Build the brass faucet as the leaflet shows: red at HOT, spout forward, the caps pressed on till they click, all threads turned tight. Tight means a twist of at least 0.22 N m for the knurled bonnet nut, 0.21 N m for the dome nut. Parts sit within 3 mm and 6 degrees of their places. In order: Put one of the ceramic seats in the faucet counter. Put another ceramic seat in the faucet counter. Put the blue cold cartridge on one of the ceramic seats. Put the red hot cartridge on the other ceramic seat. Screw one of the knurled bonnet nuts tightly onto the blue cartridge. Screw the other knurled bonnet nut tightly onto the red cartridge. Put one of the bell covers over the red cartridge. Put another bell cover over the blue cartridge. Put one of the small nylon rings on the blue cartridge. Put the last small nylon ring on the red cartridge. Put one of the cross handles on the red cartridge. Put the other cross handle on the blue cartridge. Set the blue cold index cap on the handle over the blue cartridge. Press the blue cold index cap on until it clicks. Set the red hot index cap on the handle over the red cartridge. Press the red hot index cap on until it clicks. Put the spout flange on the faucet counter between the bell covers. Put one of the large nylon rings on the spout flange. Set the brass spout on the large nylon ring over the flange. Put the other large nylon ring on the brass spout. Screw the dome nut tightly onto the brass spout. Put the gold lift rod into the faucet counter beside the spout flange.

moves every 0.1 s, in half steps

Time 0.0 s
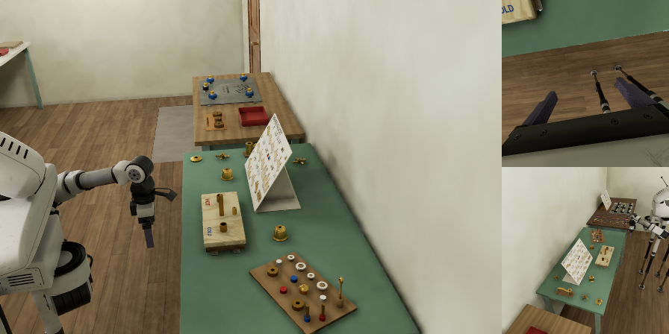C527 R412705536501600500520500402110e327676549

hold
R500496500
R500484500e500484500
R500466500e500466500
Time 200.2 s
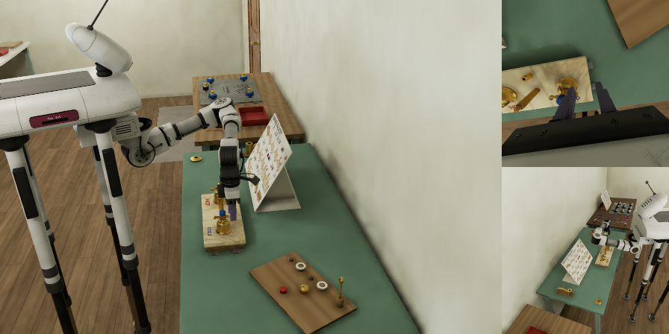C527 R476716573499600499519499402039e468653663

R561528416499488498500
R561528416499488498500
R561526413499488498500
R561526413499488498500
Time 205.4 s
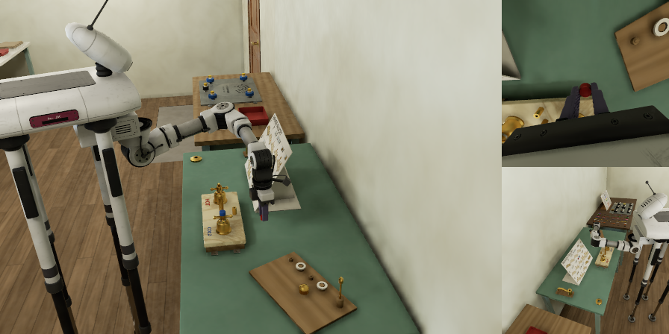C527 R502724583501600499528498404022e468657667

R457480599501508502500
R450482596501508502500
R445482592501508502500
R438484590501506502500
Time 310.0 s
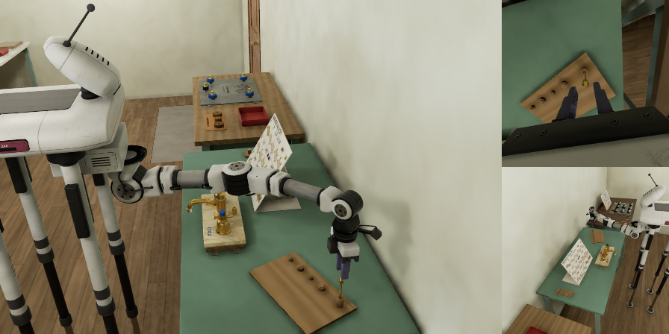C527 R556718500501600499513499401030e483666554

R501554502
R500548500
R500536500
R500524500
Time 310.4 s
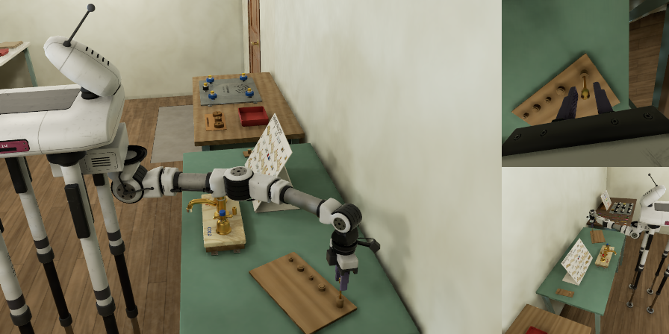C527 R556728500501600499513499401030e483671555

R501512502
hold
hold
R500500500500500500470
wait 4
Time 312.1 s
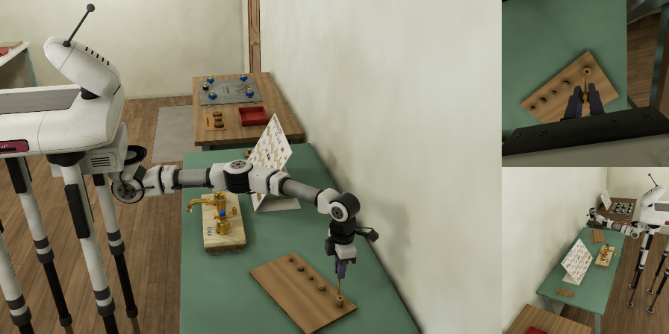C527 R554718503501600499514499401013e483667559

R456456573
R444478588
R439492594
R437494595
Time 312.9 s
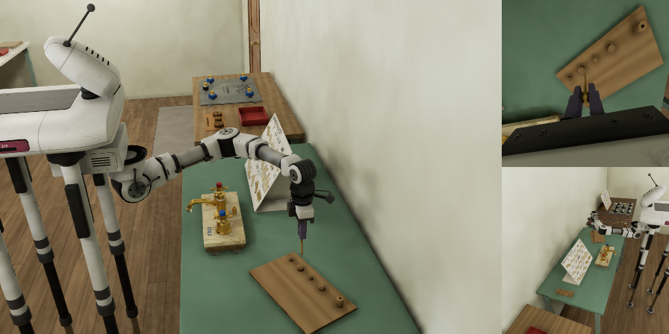C527 R529712542502600499513499401013e473660610

R437496595
R437496595
R438494593
R438494593
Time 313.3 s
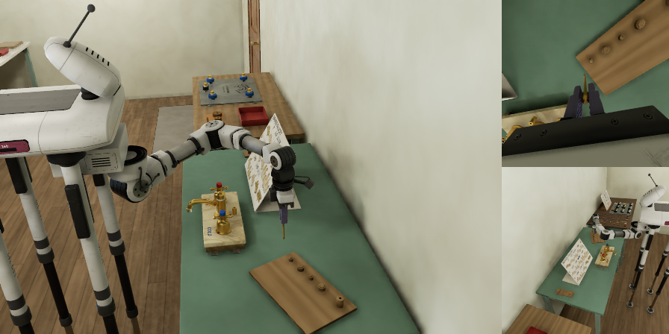C527 R517711559502600499513499401013e460661629

R439494594
R439494594
R439494594
R439494594
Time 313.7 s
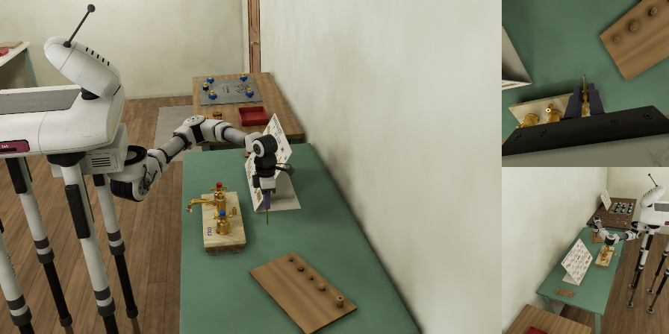C527 R503709582502600499513499401013e442662645

R439494594
R441494593
R440494591
R440494591
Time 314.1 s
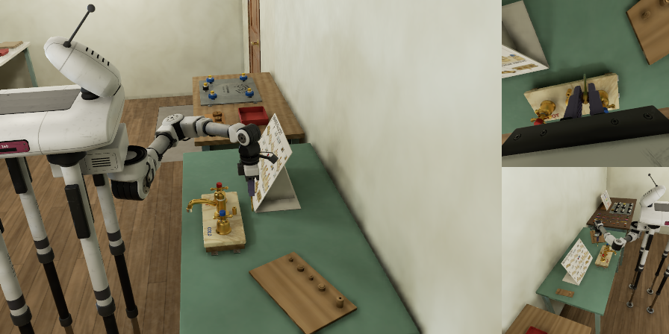C527 R490708602502600499513499401013e420663655

R445496585e407500521
R453500572e413478512
R468510549e442478504
R482516527501498502500e472498502
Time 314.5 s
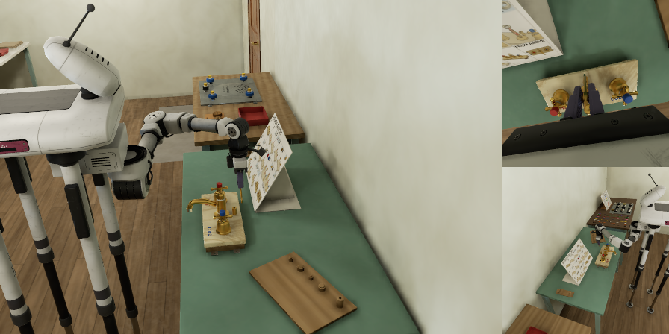C527 R482708615501600499513499401013e402661658

R494512509e490506502
R500506503
hold
hold
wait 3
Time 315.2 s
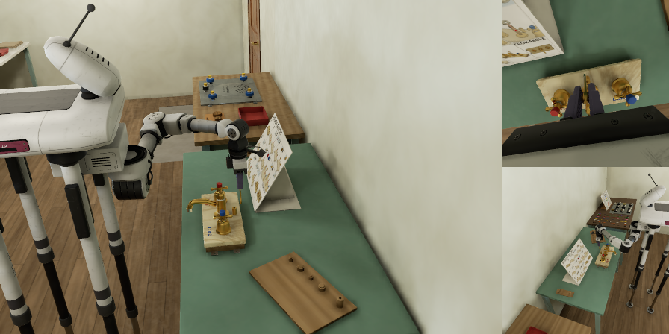C527 R481710616501600499513499401013e401662658

R486500498498500501500
R475500496498500504500
R472502495496500505500
R478502496
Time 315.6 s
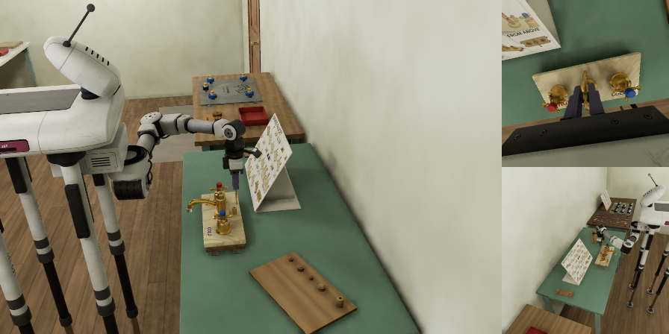C527 R476711615498600497514498401013e398663658

R486508498
R492514499
R497516500498500501500
R500516500
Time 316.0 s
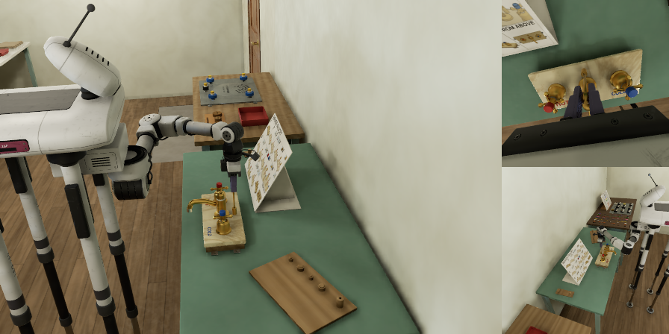C527 R475713615498600497513497401013e397664659

R500514500
R500512500
hold
hold
hold
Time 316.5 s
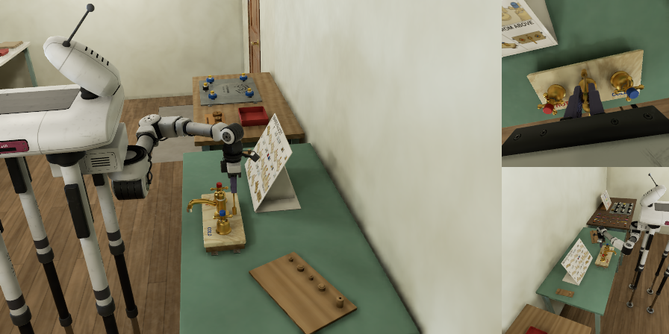C527 R475714615498600497513497401013e397665659

R500502500
R500496500
R498494501
R500496503
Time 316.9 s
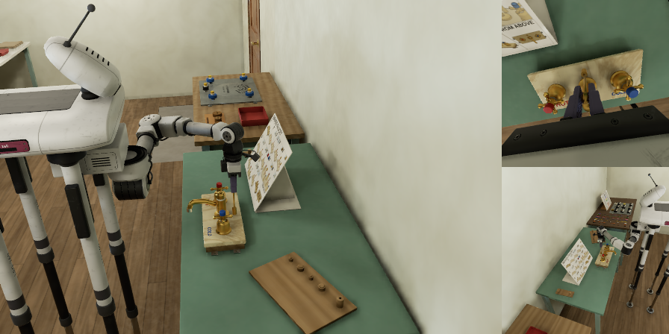C527 R475713615498600497513497401013e397665659

R500502503
R500506500
R500508500
R500510500
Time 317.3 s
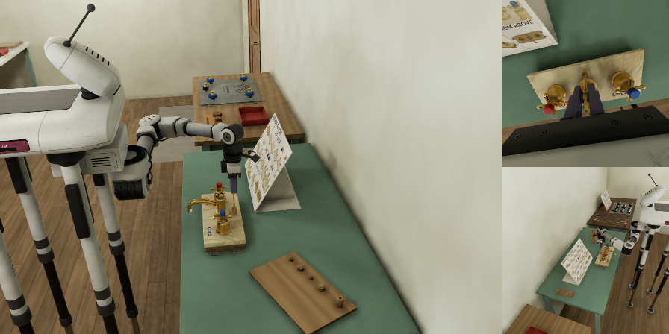C527 R475715615498600497513497401013e396665659

hold
hold
hold
R500516500501500502500
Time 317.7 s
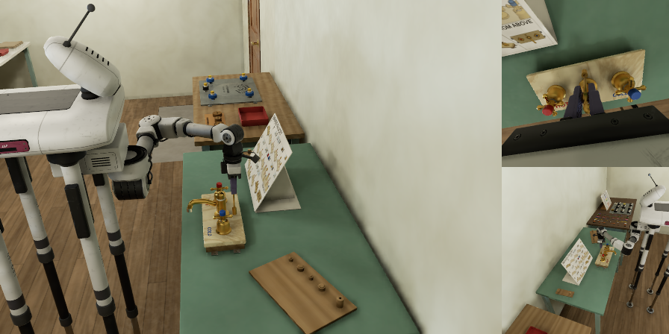C527 R475716615498600497513497401013e396666659

R503530500501500504500
R504530499
R503520500500500503500
hold
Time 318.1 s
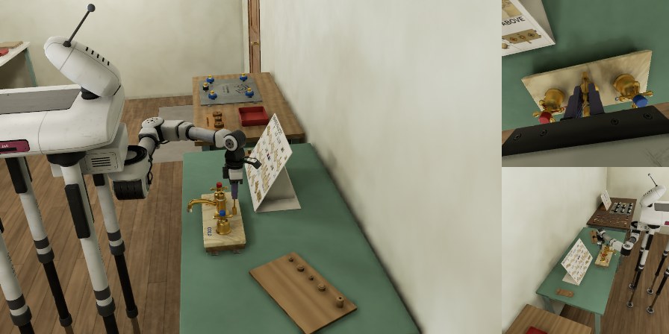C527 R475721615495600497513497401013e398668659

R500502500
hold
hold
R500502500500500500514
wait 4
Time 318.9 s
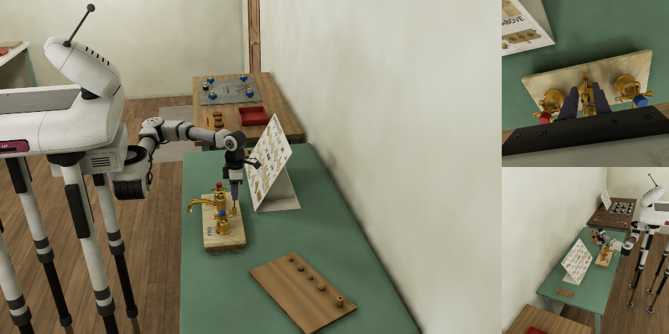C527 R475721615495600497513497401027e398668659

hold
hold
hold
R500468500500500500533
R500436500
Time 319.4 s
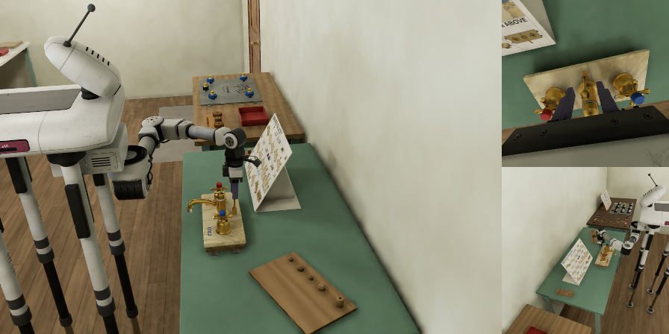C527 R475717615495600497514497401048e398667659

R500418500
R499418498
R500434500
R500458500e497460492
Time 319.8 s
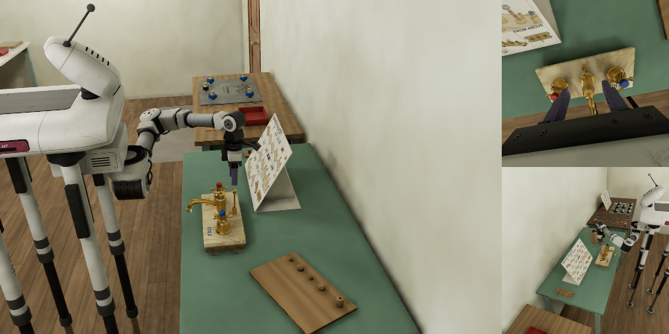C527 R475701615495600497513497401060e399659658

R502480499e494468495
hold
R500500500
hold
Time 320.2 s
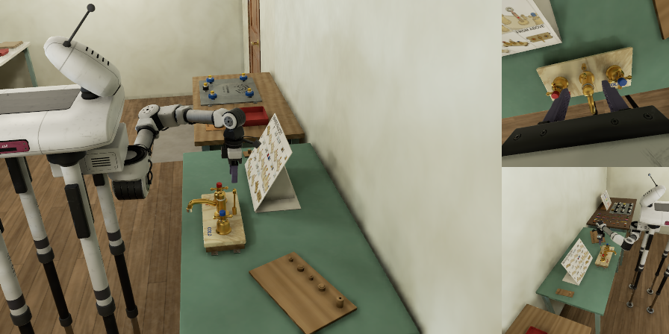C527 R475700615495600497513497401060e398654657

hold
hold
hold
hold
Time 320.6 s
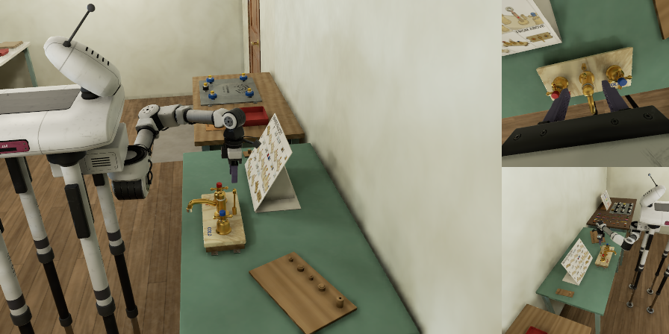C527 R475700615495600497513497401060e398654657

hold
hold
hold
hold
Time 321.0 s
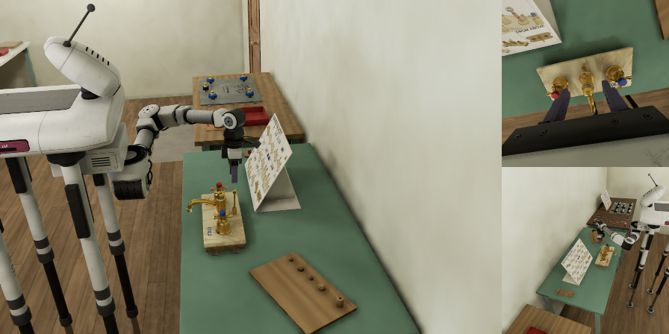C527 R475700615495600497513497401060e398654657

done
